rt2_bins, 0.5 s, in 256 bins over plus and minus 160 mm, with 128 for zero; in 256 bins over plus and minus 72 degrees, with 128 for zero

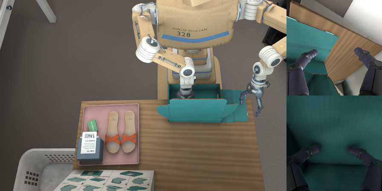R 452 -64 751, 26 -1 -97, 2 100 -1, 58, tips 0 -38 137, 0 37 137. L 485 253 819, 46 -13 -88, 79 52 33, 85, tips 0 55 146, 0 -46 146. Base. Camera 1022 -125 2155, -42 -11 -90, -2 99 -11

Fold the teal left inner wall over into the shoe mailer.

0 128 128 128 128 128 128 139 128 128 128 128 128 128 57 134 100 97 161 155 133 128 117 122 128 131 123 128 128 128
